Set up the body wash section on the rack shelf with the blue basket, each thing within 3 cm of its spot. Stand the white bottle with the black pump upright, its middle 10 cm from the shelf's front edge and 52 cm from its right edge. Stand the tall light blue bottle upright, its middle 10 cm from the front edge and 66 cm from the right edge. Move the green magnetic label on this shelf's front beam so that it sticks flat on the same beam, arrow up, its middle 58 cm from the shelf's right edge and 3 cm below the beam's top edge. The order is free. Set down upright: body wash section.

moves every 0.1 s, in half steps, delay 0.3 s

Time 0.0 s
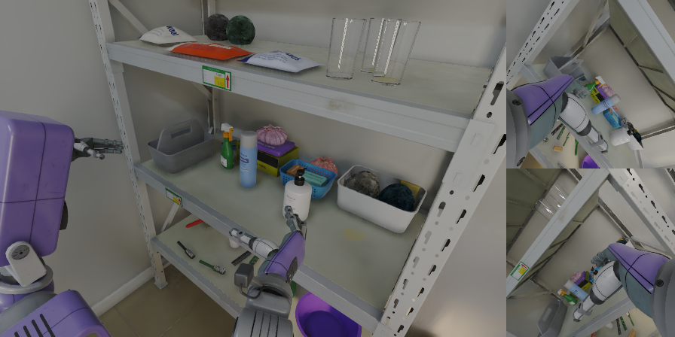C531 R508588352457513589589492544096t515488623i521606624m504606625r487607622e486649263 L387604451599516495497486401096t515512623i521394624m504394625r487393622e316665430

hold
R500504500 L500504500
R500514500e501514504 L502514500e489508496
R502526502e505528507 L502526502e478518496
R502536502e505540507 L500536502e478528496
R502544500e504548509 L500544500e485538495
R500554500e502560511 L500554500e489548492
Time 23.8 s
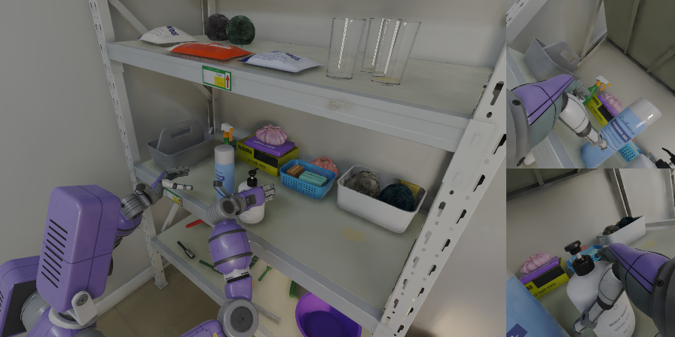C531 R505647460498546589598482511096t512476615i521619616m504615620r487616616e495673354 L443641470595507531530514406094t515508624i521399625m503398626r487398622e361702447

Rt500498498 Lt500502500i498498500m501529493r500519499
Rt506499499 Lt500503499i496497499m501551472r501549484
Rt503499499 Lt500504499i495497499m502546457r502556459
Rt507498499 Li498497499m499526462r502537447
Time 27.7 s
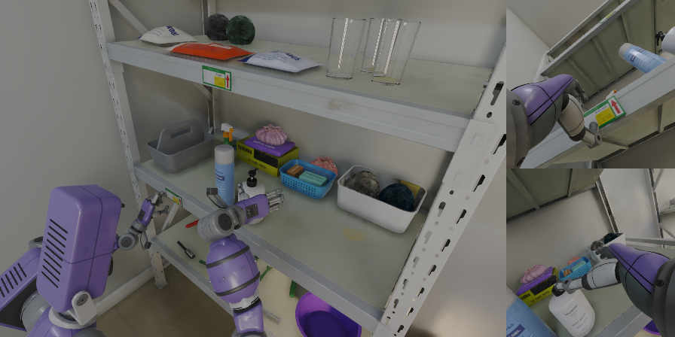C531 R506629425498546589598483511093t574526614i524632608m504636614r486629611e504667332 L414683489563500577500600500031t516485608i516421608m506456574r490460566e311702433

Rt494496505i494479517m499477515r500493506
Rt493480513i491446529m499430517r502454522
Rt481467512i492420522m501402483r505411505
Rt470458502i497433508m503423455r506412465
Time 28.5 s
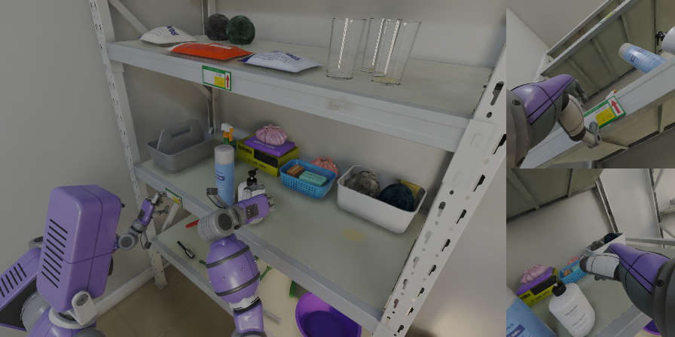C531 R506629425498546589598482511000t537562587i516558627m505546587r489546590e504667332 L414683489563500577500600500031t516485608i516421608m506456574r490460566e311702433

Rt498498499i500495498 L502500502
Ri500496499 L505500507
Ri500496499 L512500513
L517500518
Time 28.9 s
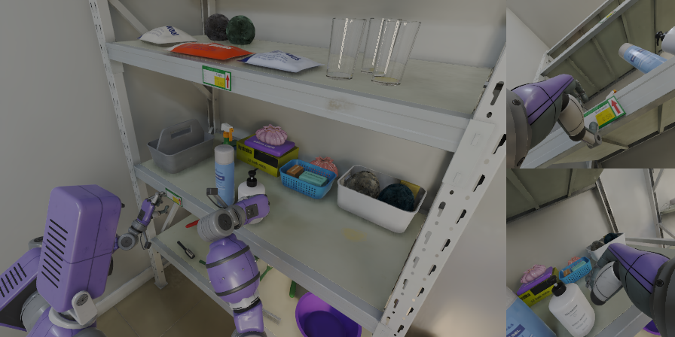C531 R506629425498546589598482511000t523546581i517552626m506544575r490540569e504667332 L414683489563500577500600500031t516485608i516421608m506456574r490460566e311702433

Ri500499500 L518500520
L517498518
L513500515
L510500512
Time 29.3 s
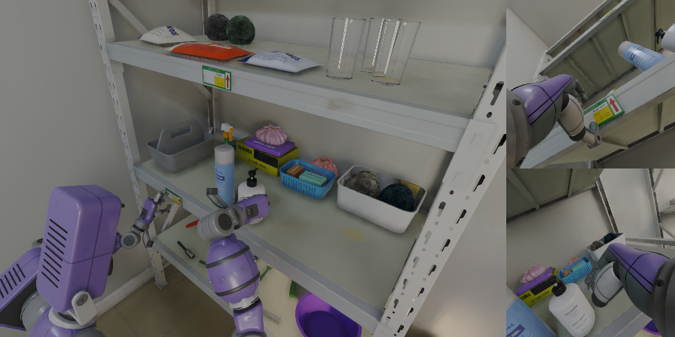C531 R506629425498546589598482511000t521544580i517547624m506544575r490540566e504667332 L416683492563500577500600500031t516485608i516421608m506456574r490460566e313704434

L506500509
L505500507
L504500503
hold
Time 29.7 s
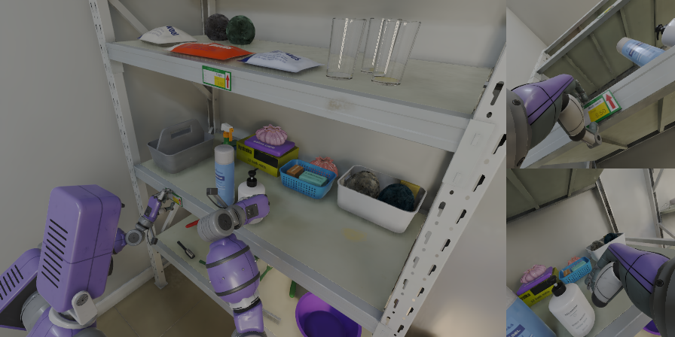C531 R506629425498546589598482511000t521544580i517547624m506544575r490540566e504667332 L419683495563500577500600500031t516485608i516421608m506456574r490460566e317707435

Lt500497499i500503499
Lt500499500i500501500
Lt500497500i500504499m500500498r500500499
Lt500497500m500500497r500500497
Lt500495499i500504499m500500497
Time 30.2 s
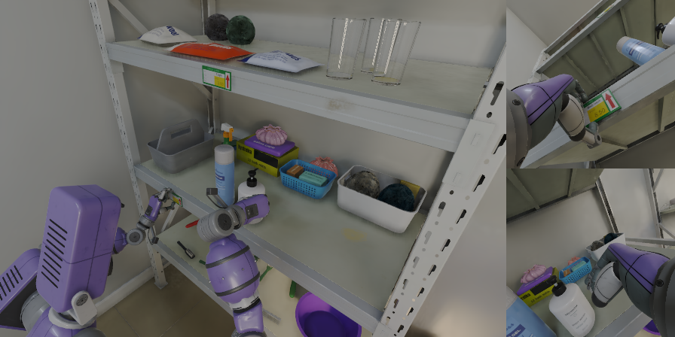C531 R505629425498546589598482511000t521544580i517547624m506544575r490540566e504667332 L419683495563500577500600500031t516485607i516422608m506456574r490460566e317707435

Li501504499m500500497r500500497
Lm500500497r500500497
Lm500500497
Lm500500497r500499497
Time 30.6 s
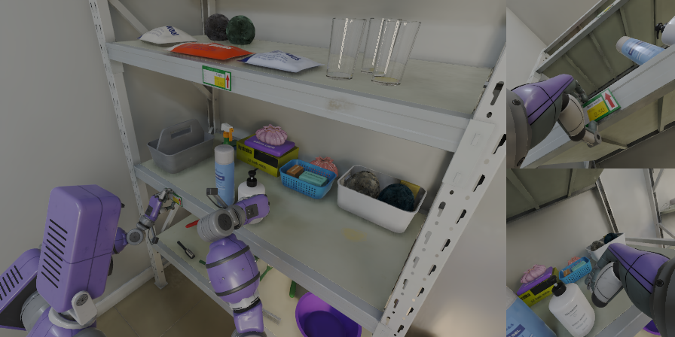C531 R505629425498546589598482511000t521544580i517547624m506544575r490540566e504667332 L419683496563500577500600500028t516483607i516424607m506456571r490460563e317707435

Li500505499m500500497
L500498500
L498498498
L495498493
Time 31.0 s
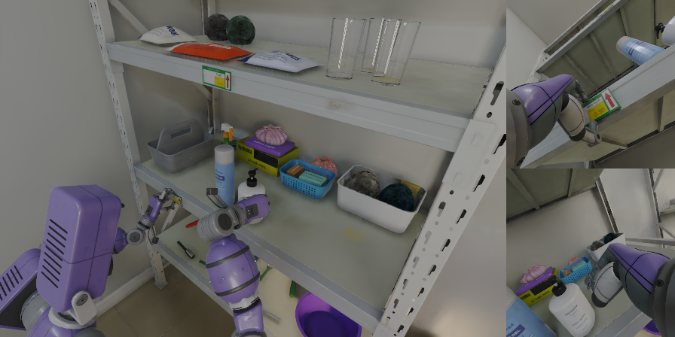C531 R505629425498546589598482511000t521544580i517547624m506544575r490540566e504667332 L419683496563500577500600500028t516483607i516423607m506456567r490459560e317707435

L490500488t501495499m500500499r500499499
L485500483
L483500482i501506499m500499498r500499498
L487500485
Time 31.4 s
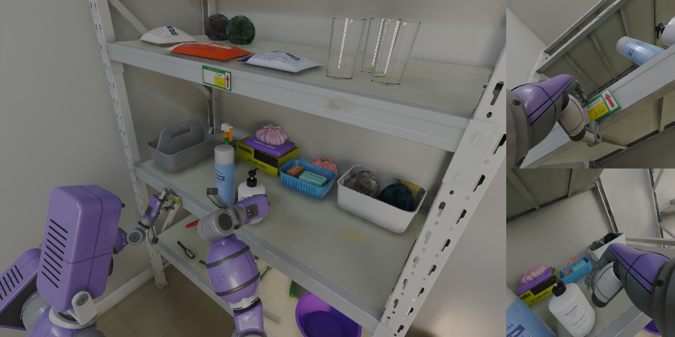C531 R506629425498546589598483511000t521544580i517547624m506544575r490540566e504667332 L419682495563500577500600500028t516483607i516424608m506456566r490459559e316707435

L492500490
L495500495
L498500498
hold
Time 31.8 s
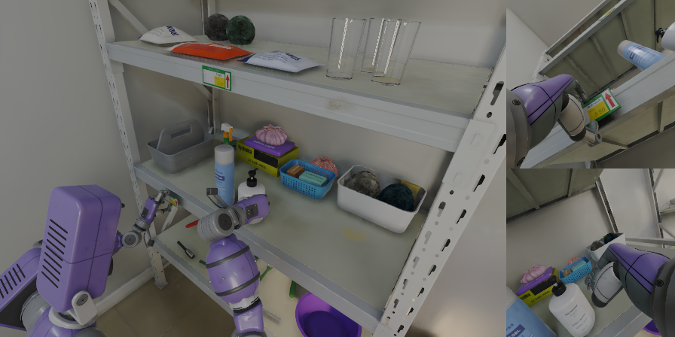C531 R506629425498546589598482511000t521544580i517547624m506544575r490540566e504667332 L416683491563500577500600500029t517483607i516424608m506455564r490457557e313705434

hold
R494508501497496493500 L510500492
R488520500495490485500 L524500481500498500500
R482540500491482474500 L545500462500496500500e535530507
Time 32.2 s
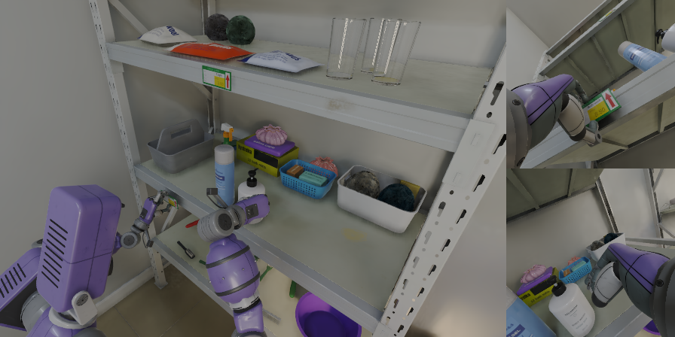C531 R506629425498546589598483511000t521544580i517547624m506544575r490540566e504667332 L415683491563500577500600500029t517483607i516424608m506455564r490457557e313704434

R473556501489474463500 L560500449500496500500e549540508
R465568501485468452500 L569500441502496500500t499494498m500500499r500499499e564550505
R459576500484466448500 L572500437502494500500e575556501
R457578501483464445500 L575498436500494500500e582554497
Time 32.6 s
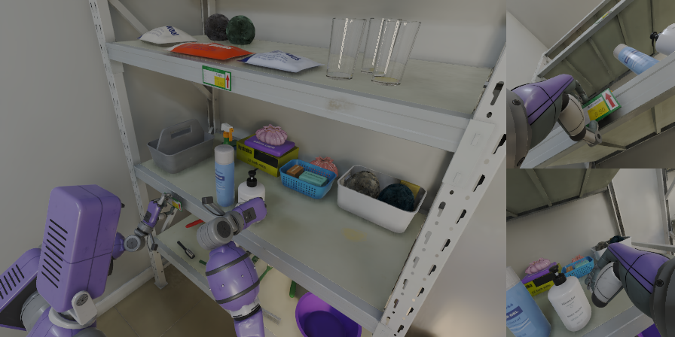C531 R501637425496551586591466524000t521544580i517547624m506544575r490540566e506672326 L424683484562500579500600500029t517483607i516424608m506455564r490457557e320711435

R459576502485464446500 L574500438500496502500e587548494
R463570501489464445500 L575498436500496500500e590544490
R469564500495464446500 L577500436500494500500e595540485
R476552497501464445500 L574500438502494500500e594532479
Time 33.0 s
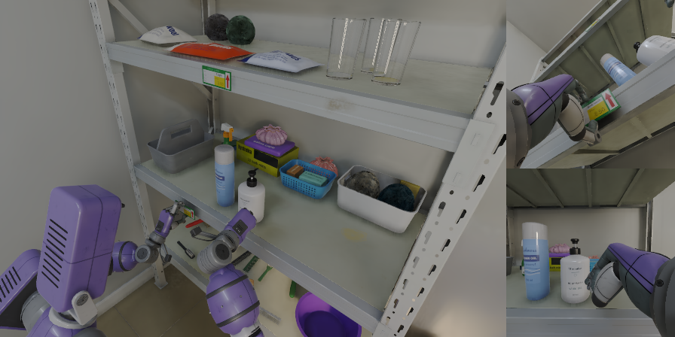C531 R492654425498562578561439550000t521544580i517547624m506544575r490540566e507679316 L440682471558500581499600500028t516482607i516423608m506455563r490456556e337722435

R480546496507464444500 L574500438502496502500e593528474
R486540497511464445500 L574500438500496502500e594522471
R488538498513462446500 L574500440500496500500e592516468
R488538498513460446500 L566500448500496500500e580508470
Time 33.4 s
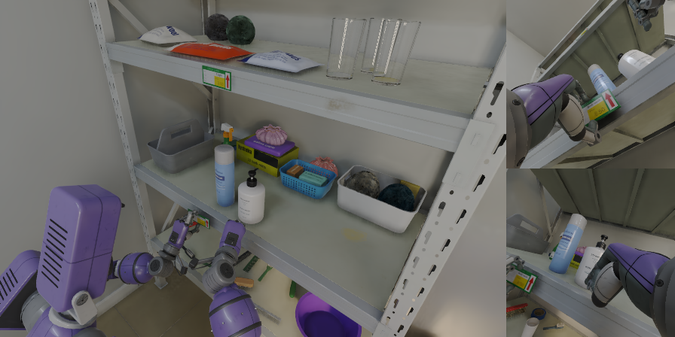C531 R487665424503562578522423560000t521544580i517547624m506544575r490540566e507682309 L454682459555500583499600501028t516482607i516423608m506455563r490456556e353728432

R486538499514462444500 L557498461e565502475
R488534500513464446500 L541500480500498500500e544498483
R490534500512466451500 L528500494
R491530502511470457500 L518500500
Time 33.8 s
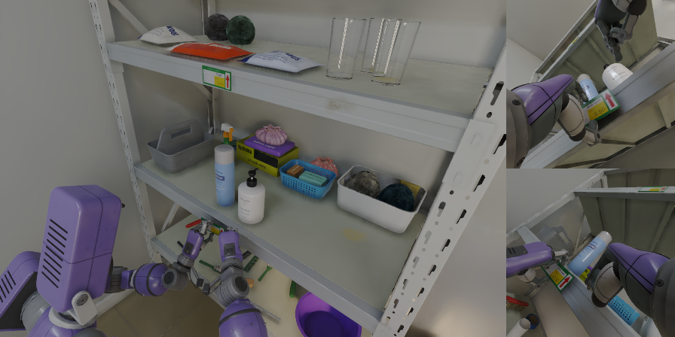C531 R485674424504551586468420550000t521544580i517547624m506544575r490540566e506680299 L470682446552500585499600501028t516482607i516423608m506455563r490456556e375732424

R489530512507476465500 L512500500
R491522525503484476500 L508502502
R493514535500490488500
R494506538501496494500
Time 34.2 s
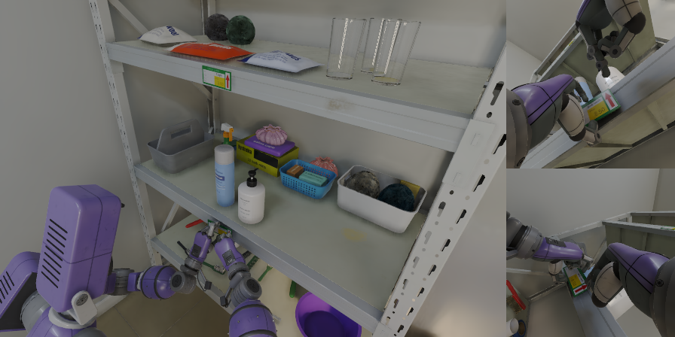C531 R483679424501543590437430534000t521544580i517547624m506544575r490540566e506671300 L475682445552500586499600501028t516482607i516423608m506455563r490456556e379731423

R495504536
R496502528
R498500520
R500500510
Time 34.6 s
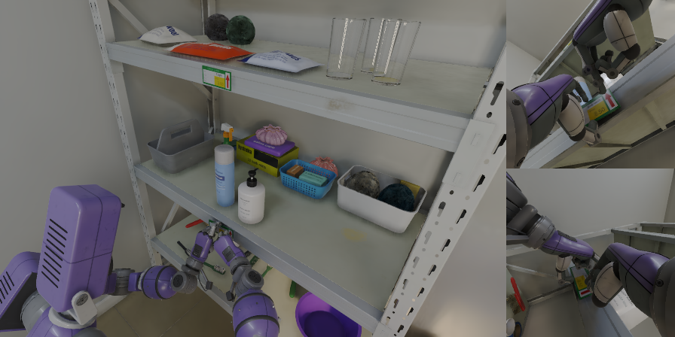C531 R481681432499542591429436529000t521544580i517547624m506544575r490540566e507669308 L475682446552500586499600501028t516482607i516423608m506455563r490456556e380731423

hold
hold
R504500503 L502500502t499496499i501507497
R507500508 L503500505
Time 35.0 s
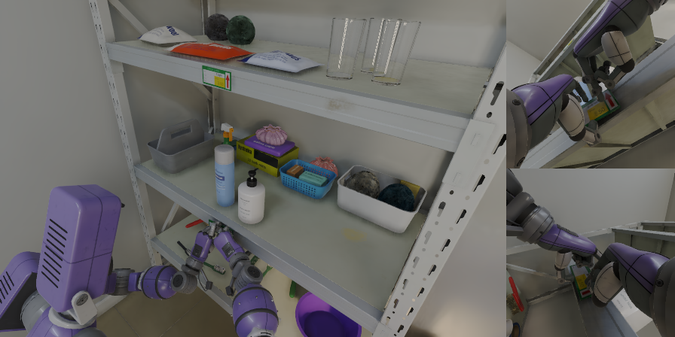C531 R481682435499542591429436529000t521544580i517547624m506544575r490540566e507669313 L475682446552500586499600501028t516482607i516423608m506455563r490456556e380731423

R508500510
R508500510
R507500508
R505500507
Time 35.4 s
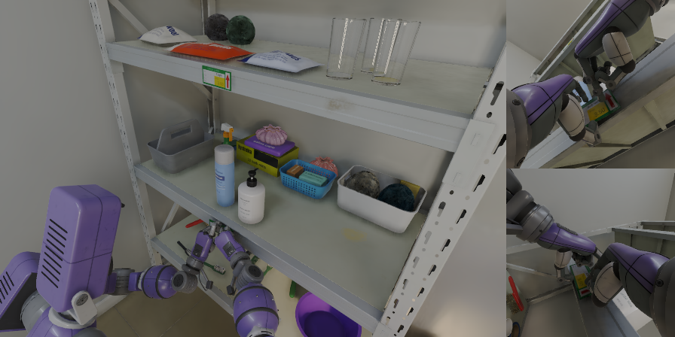C531 R482682437499542591429436529000t521544580i517547624m506544575r490540566e507669314 L476682446552500586499600501029t516483607i516424607m506455563r490456556e380731423

Ri500502501
hold
L500500500
Ri499503501
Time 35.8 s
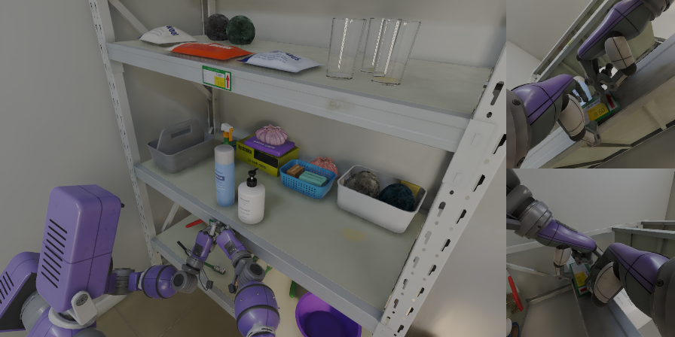C531 R483682437499542591429436528000t521544580i518546624m506544575r490540566e507669315 L476682446552500586499600501029t516483607i516424607m506455563r490456556e380731423

hold
R505500505i499503501
R507500508
Ri499503501
Lt500498499i500502499m500500501r500501501
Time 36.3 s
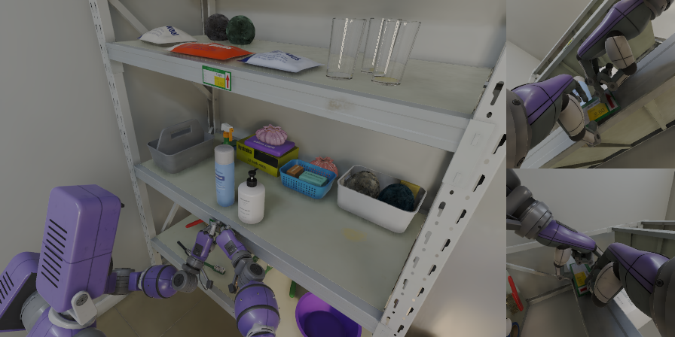C531 R483682437499542591429436528000t521544580i517547624m506544575r490540566e507669315 L476682447552500586499600501029t515483607i516424607m506455563r490456556e380731423

Lt500502500i499496501m500501505r500502505
Lt500507502i498492503m500502507r500503506
Lt499509506i498490508m500501508r500502507
Lt500507505m500500506r500501505
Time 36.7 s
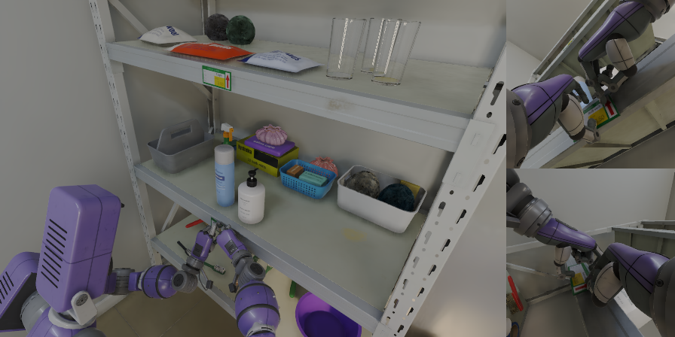C531 R483682438499542591429436528000t521544580i517549625m506544575r490540566e507669316 L476682446552500586499600501022t515479606i517429606m506455564r490457556e380731423

Ri500499500 Lt500504504
Lm500500502r500500502
Lt498501501
Ri500499500
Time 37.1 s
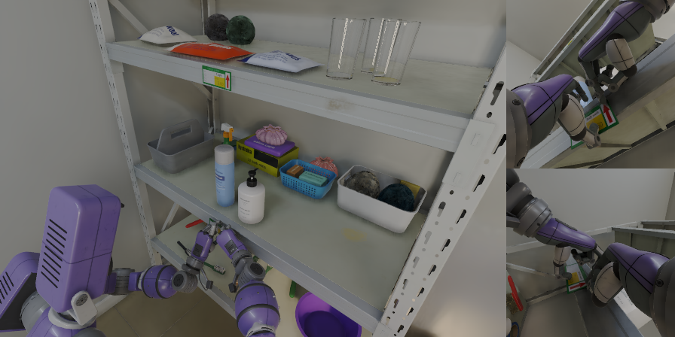C531 R483682438499542591429436529000t521544580i517550625m506544575r490540566e507669316 L476682446552500586499600501035t515487611i515418613m506457572r490460564e380731423

Lt500501500
hold
Ri500499500 Lt501501500
hold
Lt501501501
hold
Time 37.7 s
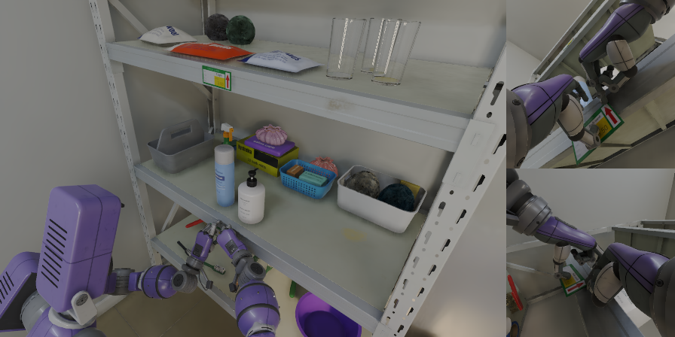C531 R483682438499542591429436529000t521544580i517548625m506544575r490540566e507669316 L476682446552500586499600501036t514488612i515418614m506457574r490460566e380731423

Lt501502501
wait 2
L502498502t501501500
L501496504
L501494504
L501494504
L499492504
hold
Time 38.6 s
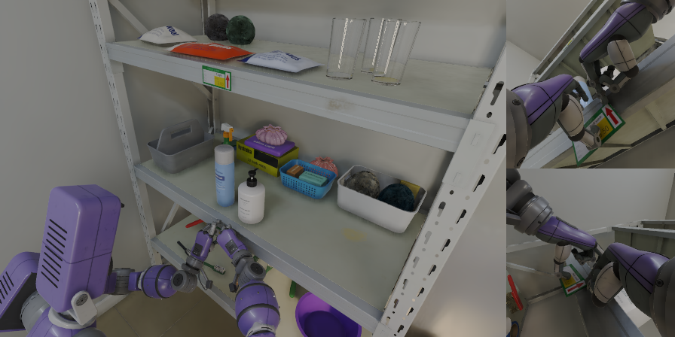C531 R483682438499542591429436529000t521544580i517548625m506544575r490540566e507669316 L475682446552500585499600500037t515490612i515418614m506457574r490460566e380731423

L501496504
hold
Lt500499501
Ri500499500
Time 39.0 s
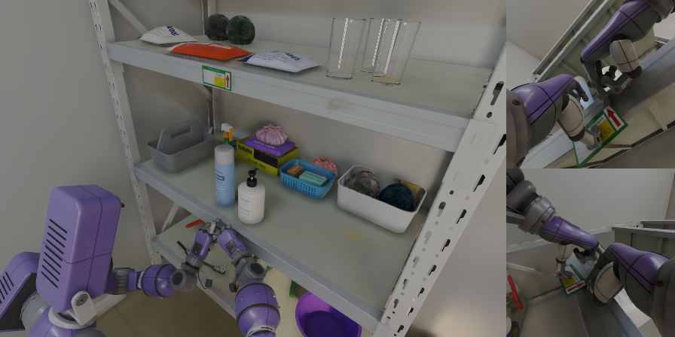C531 R483682438499542591429436529000t521544580i517548625m506544575r490540566e507669316 L475681447552501585498600500038t516490612i515418614m506457574r490460566e380731423

hold
R498502498
R493502492 L501498504t500498500
R491508494
R492514500i500501500
R493518505 Lt499499500
R496514507
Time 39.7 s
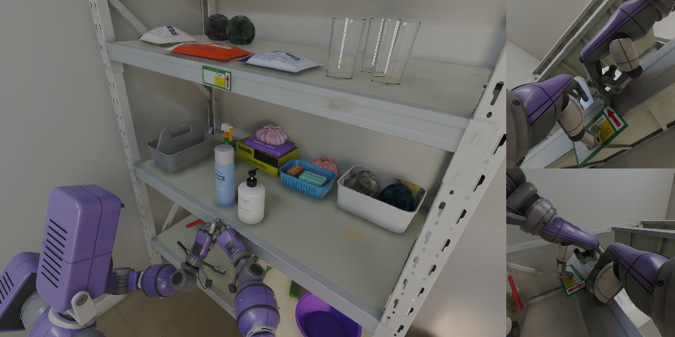C531 R483682437499542591429436529000t521544580i517546624m506544575r490540566e507669315 L475681446552501585498600500037t516489613i515418614m506457574r490460566e380731423

R502508509
R506502509
Ri500502501
hold
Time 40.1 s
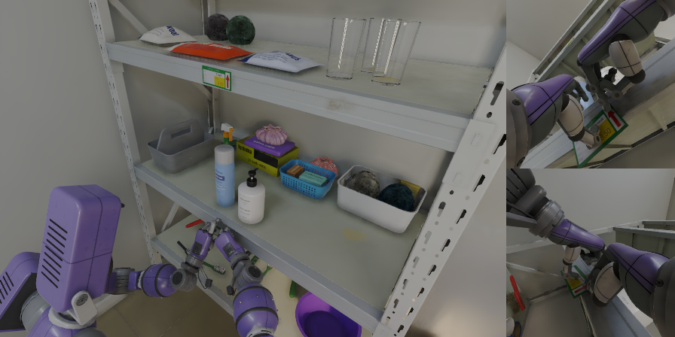C531 R482685438499542591429436529000t521544580i518545624m506544575r490540566e507672316 L475681447552501585498600500036t515488612i515418614m506457574r490460566e380731423

hold
Ri499503501
Ri499503501 Lt500500501
R503500505
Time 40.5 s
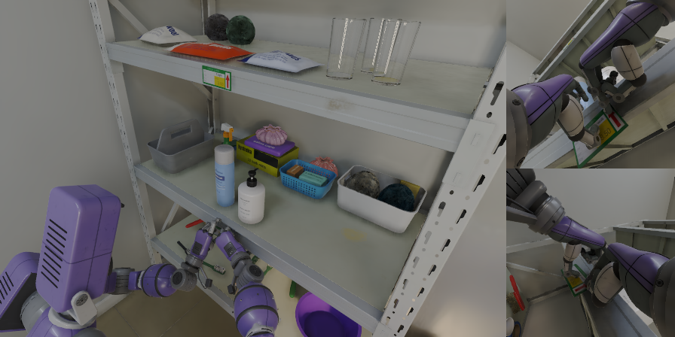C531 R482685439499542591429436529000t521544580i518546624m506544575r490540566e507671317 L475681447552500586499600500036t515488612i515418614m506457574r490460566e380731423

Ri499504501
hold
Lt501497496i501502496
L500500502t500497500i500503500
L498500500t501487498i502513498m500500498r500500498
L496506497498502498500t502479495i503521494m500500497r500500497
Ri499505502 L495514497497506495500t500502497i500498497m500500501r500500501
Ri499506502 L494524501494510491500t500507497i499493497
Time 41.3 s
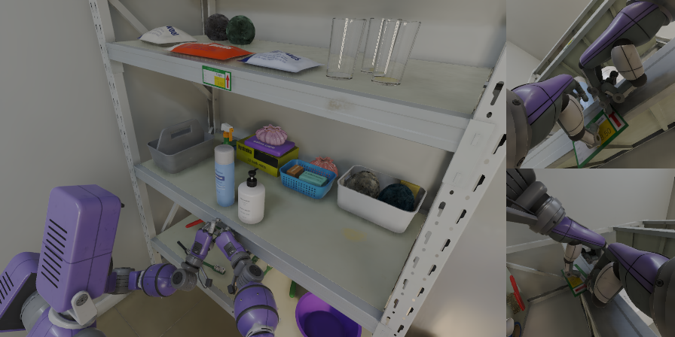C531 R482685439499542591429436529000t521544580i518545624m506544575r490540566e507671317 L475680447552500586499600501032t515486611i515420612m506457574r490460566e380731423

Ri498506502 L492532507490514488500t499512500i498487500
Ri498507502 L492536509490514488500
L494530509492514488500
L500522510494510491500
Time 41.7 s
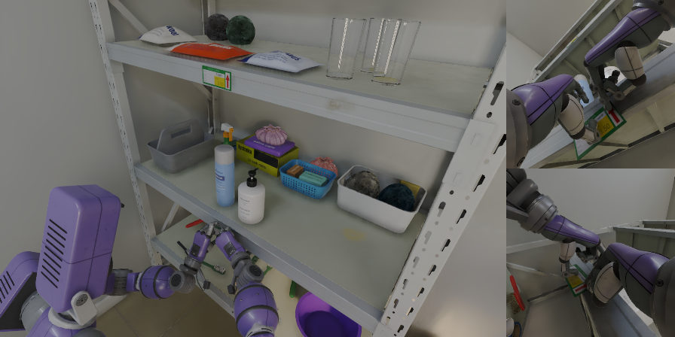C531 R482685439499542591429436529000t521544580i517546624m506544575r490540566e507671317 L474685447558500582505600496027t516482607i516424608m506457574r490460566e376733423

L502512511495504495500
L507506508e503494505
R505500505 L508504510
L507500508500500500500
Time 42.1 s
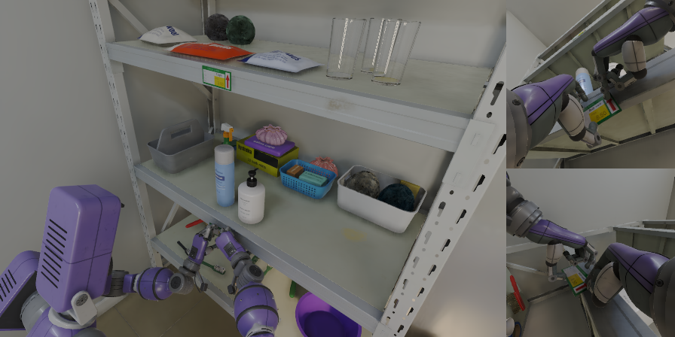C531 R482685439499542591429436529000t521544580i517548625m506544575r490540566e507671317 L473689448563500578511599491031t515484608i516421608m506457574r490460566e373734423

L505500505
hold
hold
Ri499503501 L500500502500500500500
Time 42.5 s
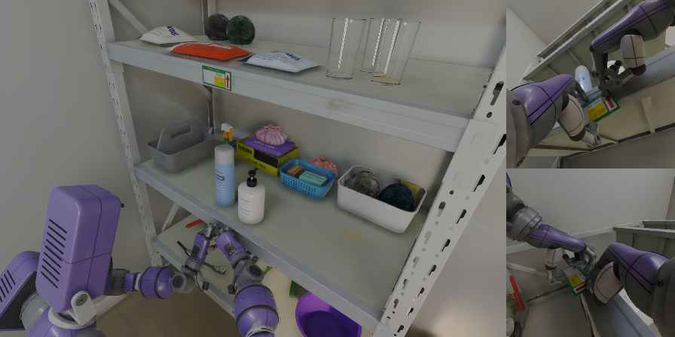C531 R482685439499542591429436528000t521544580i517549625m506544575r490540566e507671317 L474690449563500577511599490031t515484608i516421608m506457574r490460566e374733423

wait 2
Ri499502501 L502500502
L499500504
hold
Ri499503501
L502500502t501498499i501503500
Lt500499500i500501500
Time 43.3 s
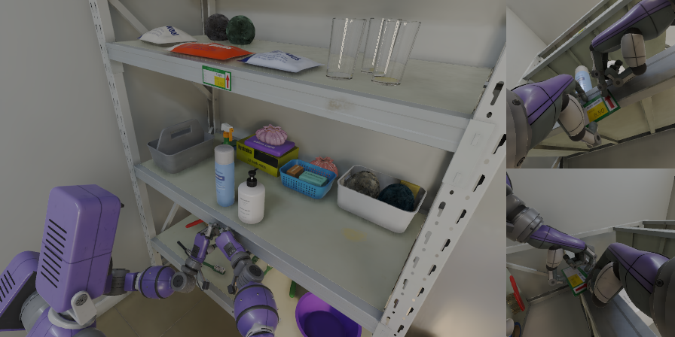C531 R482685439499542591429436528000t521544580i517549625m506544575r490540566e507671317 L474690450563500577512599491031t515485608i516421608m506457574r490460566e374733424

Ri499501500 Lt500497500i500504499m500500498r500500498
Lt500497500i500503499m500500497r500500497
Lt501496499i501504499m500500497r500500497
Ri500498499 Lt500495499m500500497r500500497
Lm500500497r500500497
Ri500499500 Lm500500497r500500497
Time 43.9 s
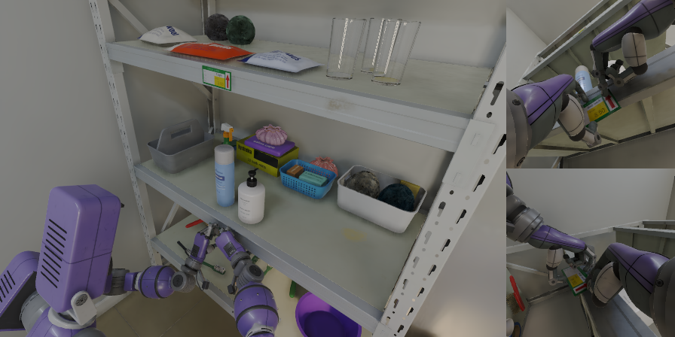C531 R482685439499541591429436528000t521544580i517549625m506544575r490540566e507671317 L474690450563500577511599491028t516484607i516424607m506457572r490460564e374733424

Li500504499m500500497r500500497
Ri500498500 Lm500500497r500499497
Ri499500500 Lm500500497
R505502503
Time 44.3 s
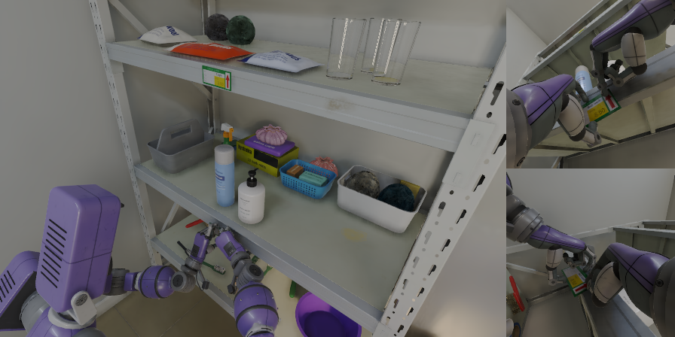C531 R482685439499541591429436528000t521544580i517549625m506544575r490540566e507671317 L474690450563500577511599491028t516483607i517424607m506457569r490460561e374733424

R502502498 Lt501495499m500499498r500499498
R498500491i500499500
R491498484 L500500500
R486496477 L498500500m500499498r499499499
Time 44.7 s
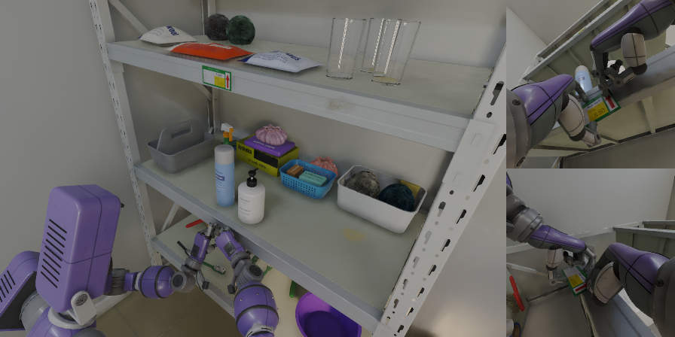C531 R482685439499542591429436528000t521544580i517549625m506544575r490540566e507671317 L474690450563500577511599491028t515483607i516424607m506456565r490459558e374733424

R488490479 L495500495
R493484484 L492498490
R496480489 L495492487504500499500
R500480492 L499486487510500500500
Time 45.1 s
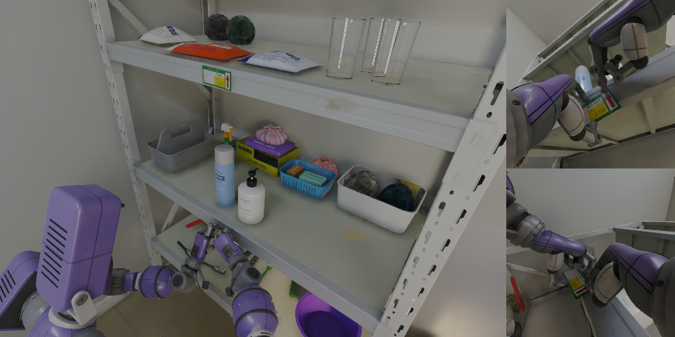C531 R480684436499542591429436529000t521544580i517548624m506544575r490540566e507672314 L474689450563500577511599491029t516483607i516424607m506455564r490458556e374733424

R502486498 L502480488516500501500
R504494503 L506476491520498502500
R505498505 L510476492520498504500
L511480494518500504500
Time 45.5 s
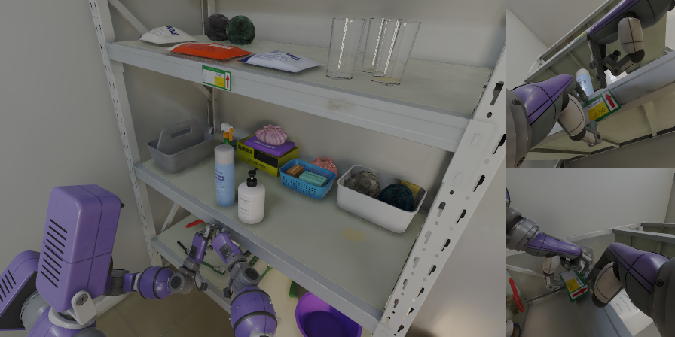C531 R479681433500542591429436529000t521544580i517548624m506544575r490540566e507669311 L473688447563497577512599494029t516483607i516424607m506455562r489457556e373733424

R502500502 L509486498512500500500
L504492501506500499500
hold
hold
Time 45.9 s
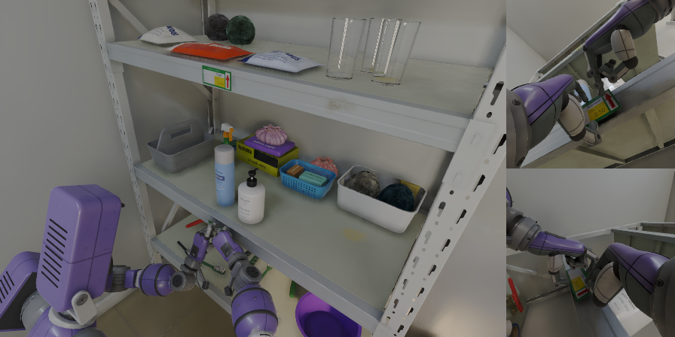C531 R480680434499542591429436529000t521544580i517548624m506544575r490540566e507669311 L475682446563487577509599509029t516483607i516424607m506455562r489457556e375730426

hold
R503500505 L502502502502504502500
R507500508 L503502505503508505500
R508500510 L503500505
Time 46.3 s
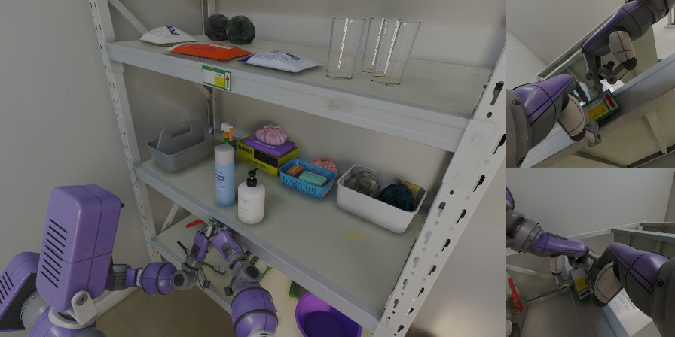C531 R480680434499542591429436529000t521544580i517548624m506544575r490540566e507669312 L475681446563486577509599511029t516483607i516424607m506455562r489457556e375729427

R508500510 L503500505
R507500508
R505500505 L502500502
hold
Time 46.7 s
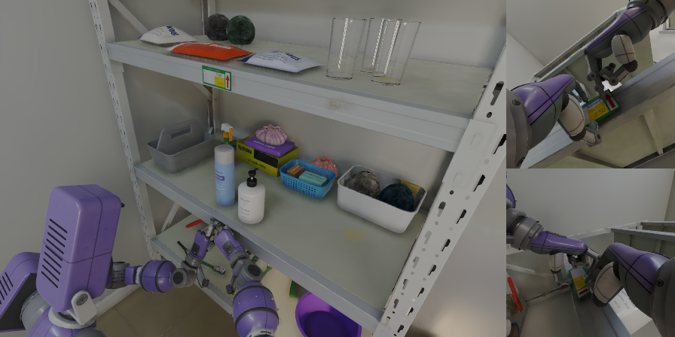C531 R482680436499542591429436529000t521544580i517548624m506544575r490540566e507668313 L476682446566486574508599512029t516483607i516424607m506455562r489457556e373729428

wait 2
Lt499498499i500502499
Lt501500500i500501500
Lt500501500i500499500
Lt500502500i500498500
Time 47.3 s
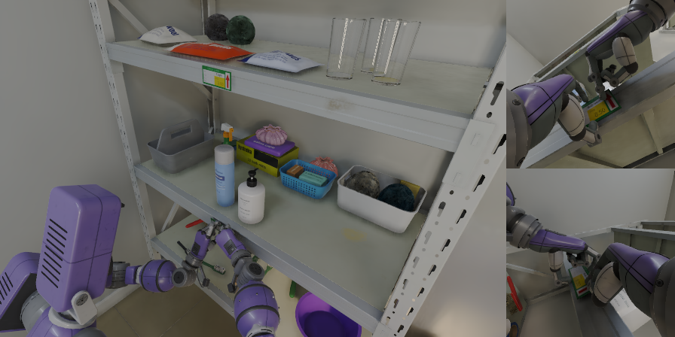C531 R482680437499542591429436529000t521544580i517548624m506544575r490540566e507668314 L476682447566486574508599512029t516483607i516424607m506455562r489457556e374728428

Lt499503501i499497501
hold
L500498500t499503503i499497503
L500496500t499503503
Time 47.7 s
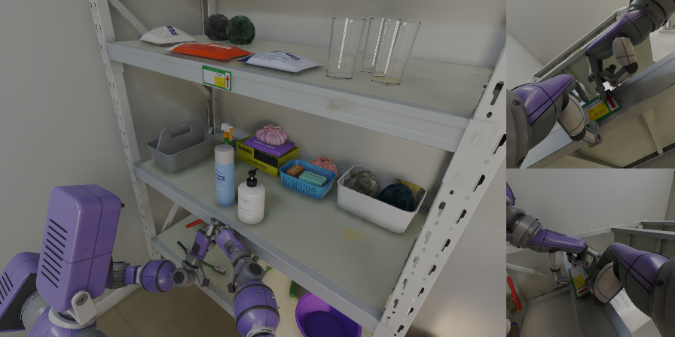C531 R482680436499542591429436529000t521544580i517548624m506544575r490540566e507668314 L476682447566486574508599512030t516484607i516423607m506455562r489457556e374728428

L500496500t499505505i500497504m500501503r500501503
L500496502t499505505m500502507r500501505
L500496502t499504504i500499502m500502507r501501505
L499496504t499502504m500501507r501501506
